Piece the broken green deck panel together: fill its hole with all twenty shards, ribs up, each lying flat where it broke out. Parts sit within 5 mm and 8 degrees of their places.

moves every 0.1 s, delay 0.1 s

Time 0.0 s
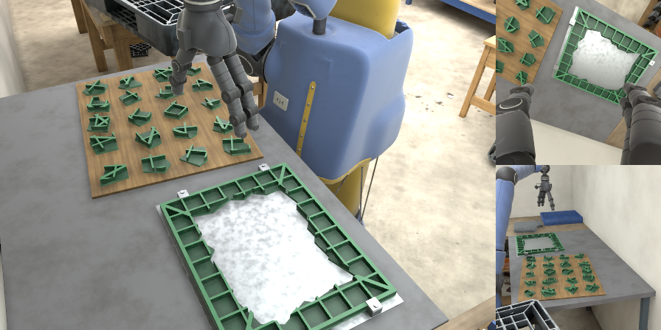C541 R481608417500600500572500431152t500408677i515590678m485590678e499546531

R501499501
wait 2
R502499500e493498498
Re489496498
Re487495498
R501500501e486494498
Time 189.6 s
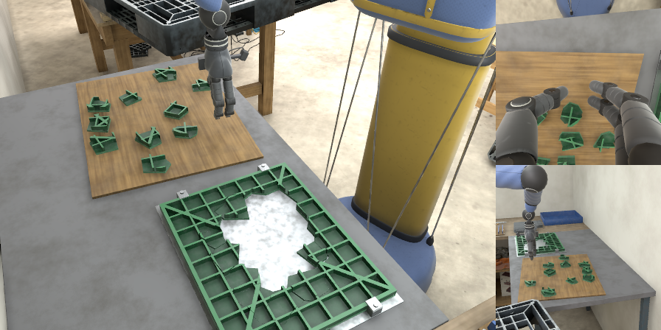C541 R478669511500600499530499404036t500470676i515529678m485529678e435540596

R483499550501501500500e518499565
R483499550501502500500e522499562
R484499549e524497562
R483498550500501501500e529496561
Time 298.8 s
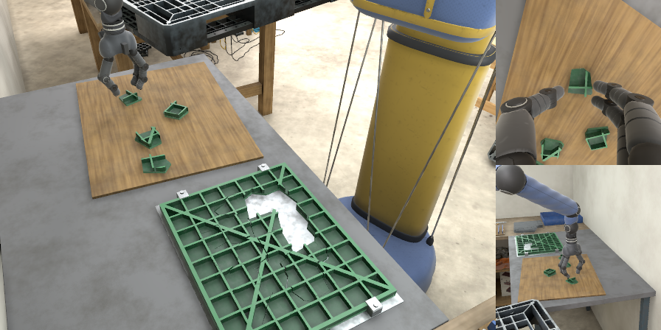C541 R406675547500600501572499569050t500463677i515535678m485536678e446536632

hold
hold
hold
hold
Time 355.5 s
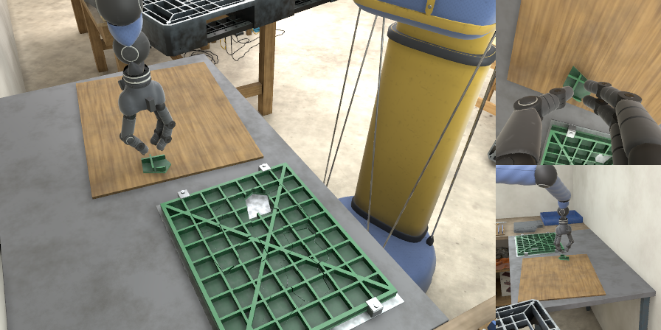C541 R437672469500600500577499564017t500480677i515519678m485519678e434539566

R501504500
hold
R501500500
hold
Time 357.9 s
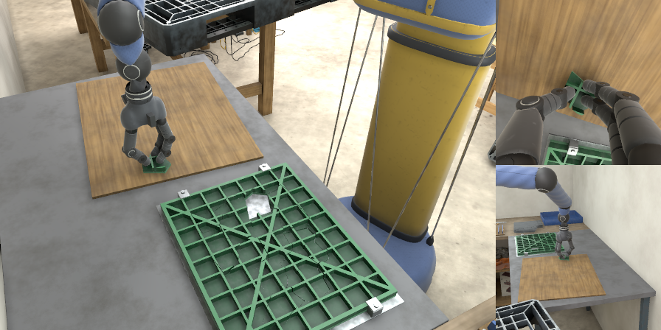C541 R436682469500600501578499562010t500483676i515516678m485515678e434545564

Rt500501500m500495500
Rt500499500m500494500
Rt500503499i500497499m500498499
Rt500507498i500494498m500498498
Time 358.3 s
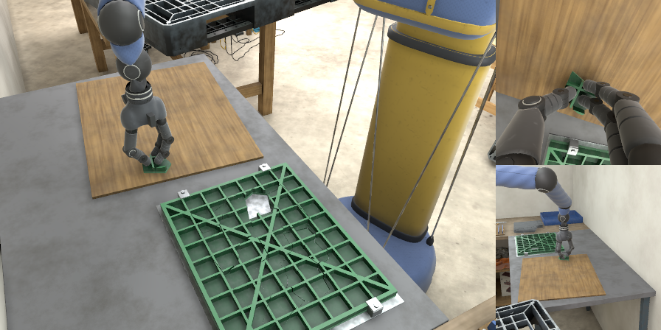C541 R436682469500600501578500562006t500485677i515517678m485510678e434545563

Rt500510496i500492497m500496497
hold
Rt500508497i500491497
R502498500
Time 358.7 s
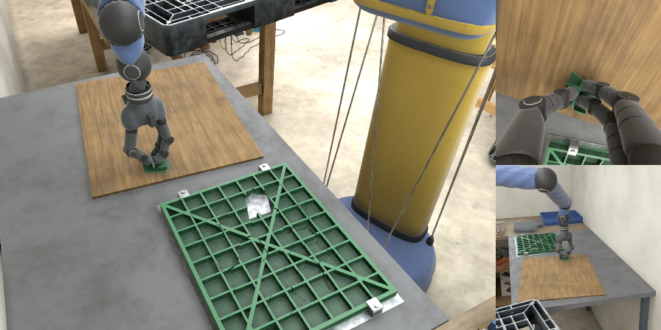C541 R436682469500600501578499562002t500487676i515516678m485507676e434545563

R502497500
R502494500
R501490501
R501487501
R502486500
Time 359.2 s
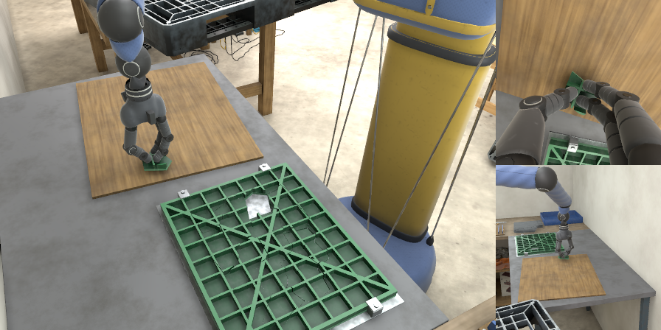C541 R436679469500600501578499562002t500487676i515516678m485507676e434544564

R502486499
R501486499
R501489500
hold
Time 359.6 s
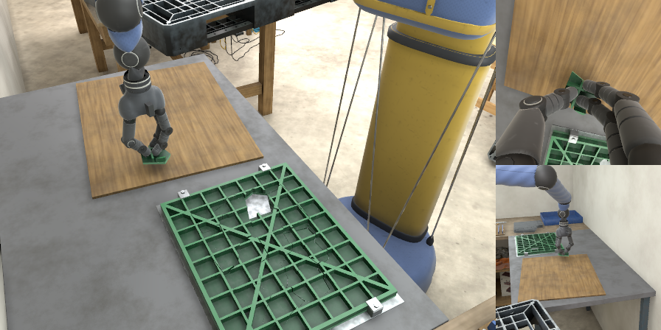C541 R436674469500600501578500562002t500487676i515516678m485507676e434541565

hold
hold
R504493498500498501500
R509487496500495501500
R518487491501491500500e500492489
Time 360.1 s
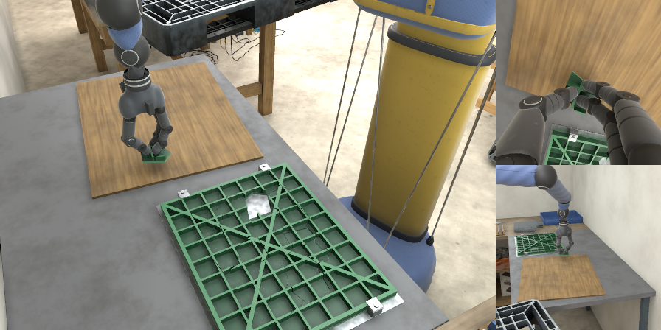C541 R437673469500600501578500563002t500487676i515516678m485507676e434540565

R527489485501487500500e501493482
R535492479500480500500e502496476
R541495476500474500500
R545500476500469500500
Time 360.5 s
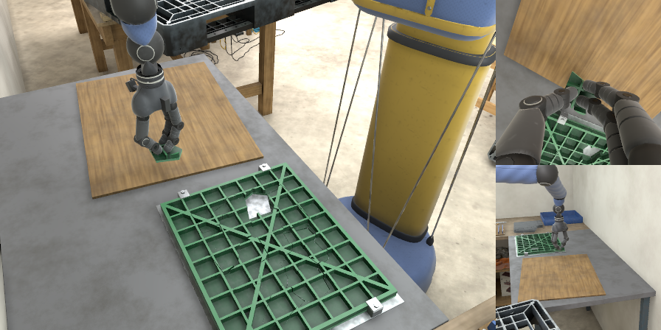C541 R447668462499600501563500578002t500487676i515516678m485507676e434537558

R545497474500466499500
R545498475500464499500
R546499474500463500500e509496460
R546499474500463500500e511495458
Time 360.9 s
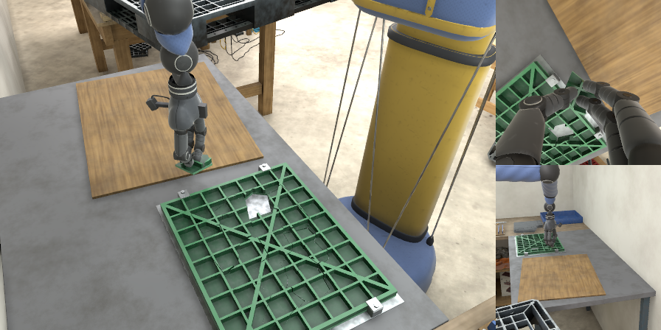C541 R467668451500600501516499599002t500487676i515516678m485507676e437536542

R545498475500464499500e512496460
R544499476499467499500
R543500477499470500500
R537501480500475500500
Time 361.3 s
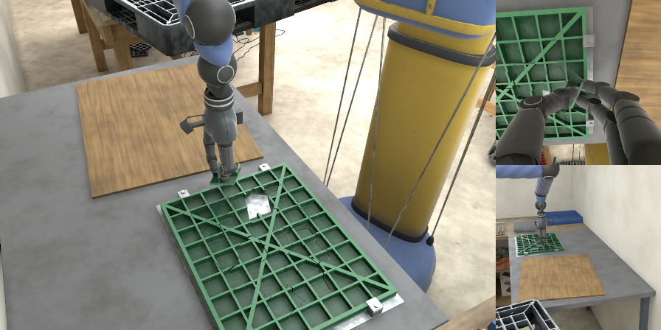C541 R486668439500600500462500592002t500487676i515516678m485507676e442533524

R532504482500480500500
R525508486500486500500
R519510490500491500500
R511511494500494499500e506507489
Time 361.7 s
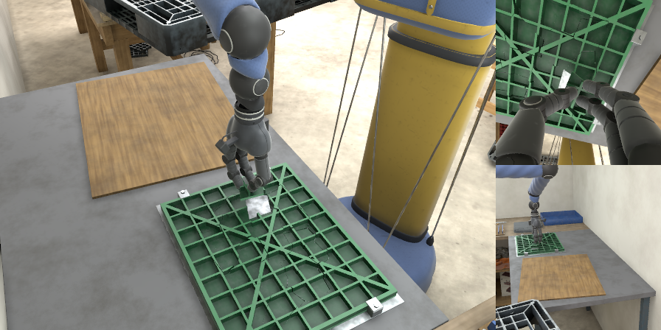C541 R500671431499600501435499576002t500487676i515516678m485507676e448535510

R505510497499496499500
R502506499
R502504501
R501502501
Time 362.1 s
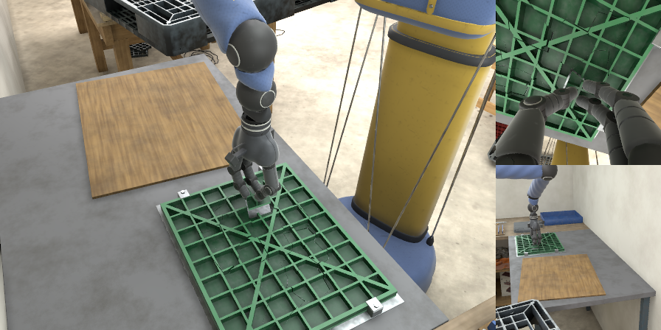C541 R503676429500600500430500571002t500487676i515516678m485507676e450537507

hold
R502499500500500501500
R502499500
hold
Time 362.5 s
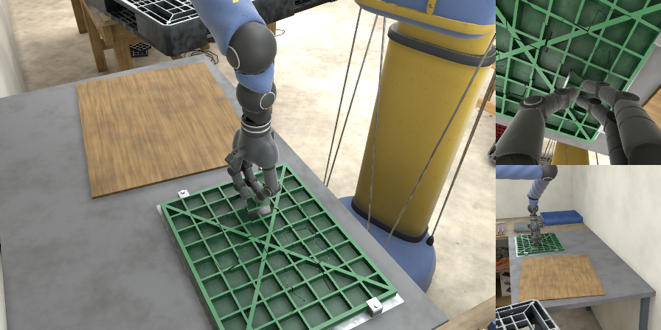C541 R503677430500600500430500571002t500487676i515516678m485507676e450538507

hold
R502499500
R503499500501500500500
R503500499
R502501499
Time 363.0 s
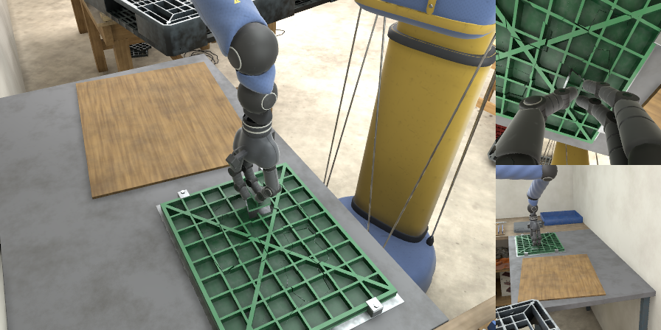C541 R503677430500600500430499571002t500487676i515516678m485507676e450538506

R502502500500500501500
R502502501
R502503501
R501503500
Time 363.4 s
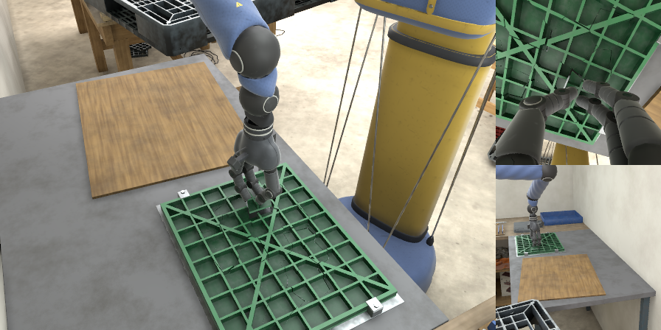C541 R503678429499600501430499571002t500487676i515516678m485507676e451539505

hold
R501500500
hold
hold
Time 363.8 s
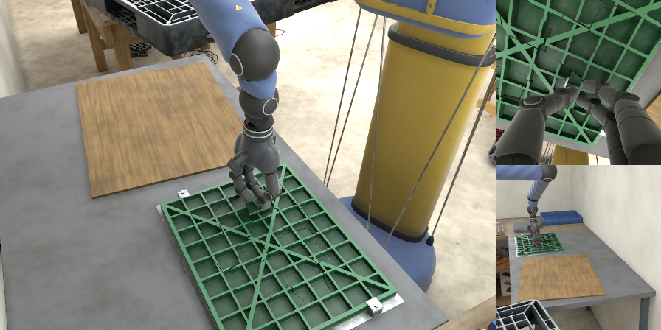C541 R503679429499600501430499571002t500487676i515516678m485507676e451539505

hold
R502501500
R502502500
R501503500
R501505500
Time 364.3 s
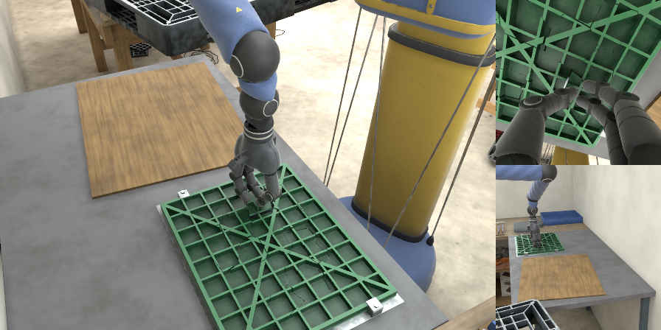C541 R503680429499600501430499571002t500487676i515516678m485507676e451540505

R501505500
R501504500
R501502500
R501501500
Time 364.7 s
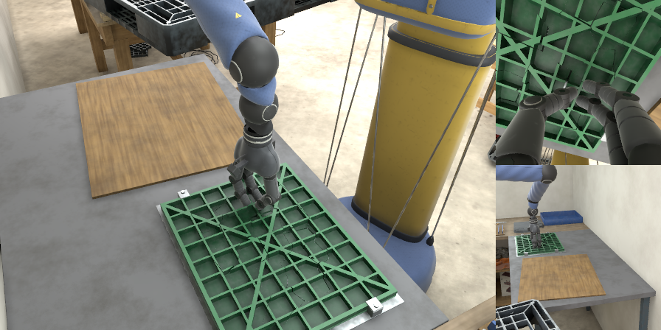C541 R503683429499600501430499571002t500487676i515516678m485507676e451542505

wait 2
Rt500503499i500495499m500498499
Rt500501500i500499500m500499500
Rt500498500i500502500m500502500
Rt500497500i500503500m500503500
Rt500496500i500504500m500504500
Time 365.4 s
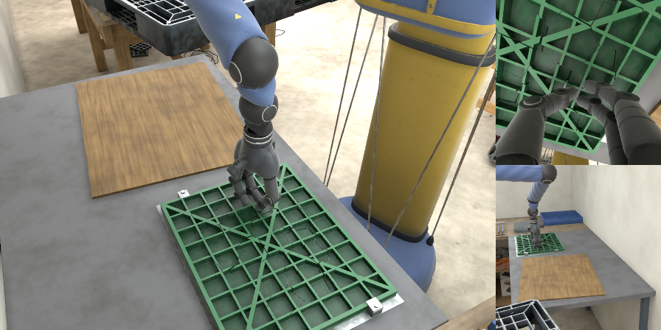C541 R503683429499600501430499571004t500486676i515517678m485508677e451542505

Rt500493500i500506500m500508500
Rt500492501i500506500m500509501
Rt500492501i500506500
Rt500494501m500505501
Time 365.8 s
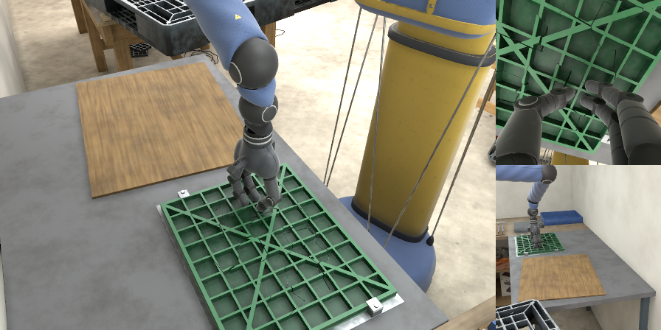C541 R503683429499600501430499571015t500481676i515522678m485516677e451542505

Rt500497501i500499500m500503501
Rt500501500i500499500m500500501
Rt500505499i500496499m500497499
R502500501t500508497i500494498m500494498
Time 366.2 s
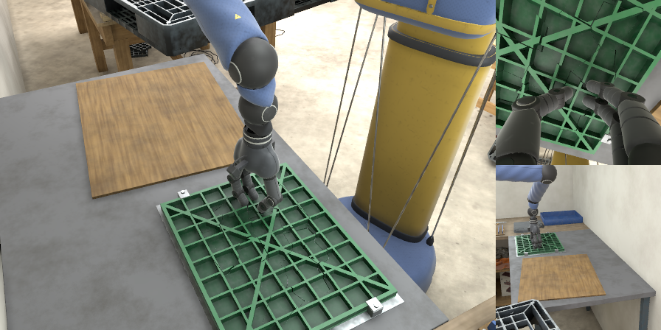C541 R503683429499600501430499571019t500479676i515523678m485519678e451542505

Rm500494498
Rt500505499i500496499
R502497500t500501500i500499500m500499500
R502495500t500499501i500500501m500501501
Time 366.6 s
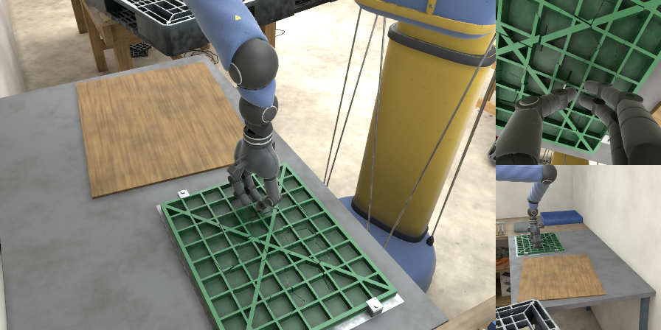C541 R503683430499600501430499571007t500486674i515519676m485513676e451542505

R501493500t500497501i500501501m500502501
R501490500t500497502m500504501
R501487500t500494502i500500501m500506501
R501487500m500505501
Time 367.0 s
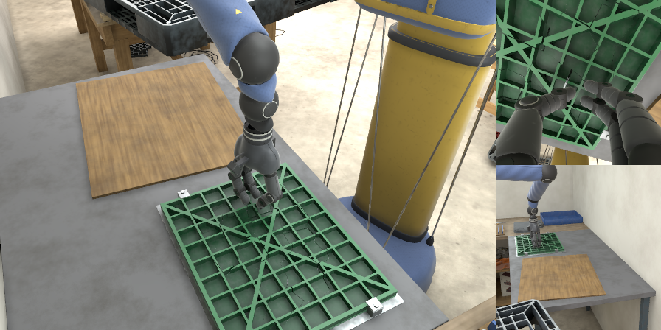C541 R503680430499600501430499571012t500483675i515520677m485515677e451541505

R501489500
R502492500
R502495500
hold
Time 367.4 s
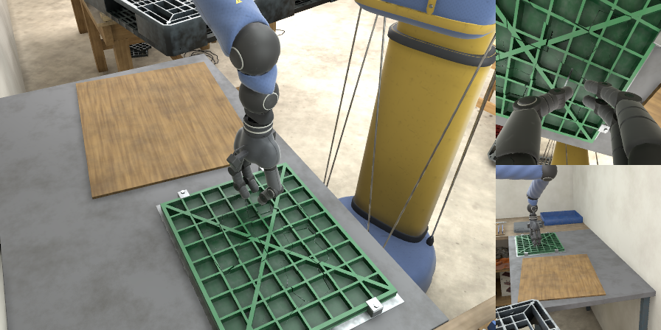C541 R503676429499600501430499571018t500479676i515519678m485519678e450538506

R501498500
hold
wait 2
R502491500500501500500t500491500i500509500m500509500
R502482500t500483500i500517500m500517500
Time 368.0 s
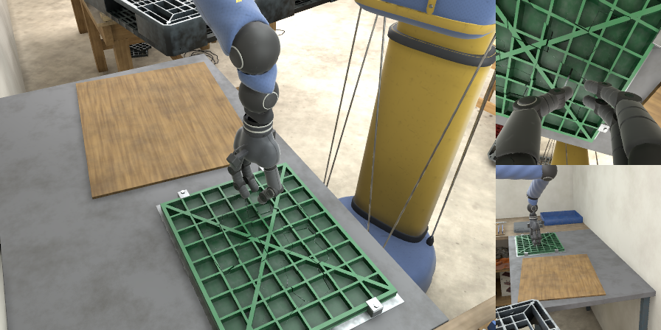C541 R503676429499600501430499571018t500479676i515519678m485519678e450538506

R502473500498503502500t500476500i500525500m500525500
R502466498495505505500t500473500i500527500m500527500e498478503
R504458494494507507500t500472500i500528500m500528500e501472499
R505454487493510509500t500473500i500528500m500528500e506471491
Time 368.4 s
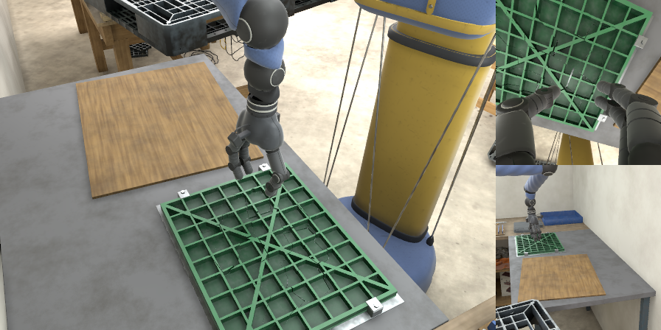C541 R503663429494600496434499575072t500452677i515546678m485546678e449530507

R507459475492511511500t500472500i500528500m500526500
R509469465492511512500t500472499i500528499m500523500
R510486462493510511500t500481500i500523499m500523499e531477456
R509494462494508509500t500488500e535476455
